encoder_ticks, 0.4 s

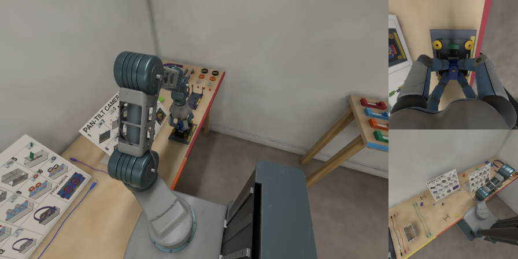R joints 34 58 25 111 0 44 136, 184 -462 73, 0 0 -100, -66 75 0, 26, tips 0 -22 155, 23 0 156, 0 23 156, -22 0 156. Torso joints 581. Base. Head -74 50. Camera -39 90 748, 17 -62 -77, -96 -27 0
2438,2705,2334,3307,2050,2553,3599,26,0,-22,155,23,0,156,0,23,156,-22,0,156,581,0,0,2048,1201,2621

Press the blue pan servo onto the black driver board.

2440,2703,2296,3294,2050,2601,3598,42,0,-35,156,36,0,157,0,36,157,-36,0,157,581,0,0,2048,1202,2621
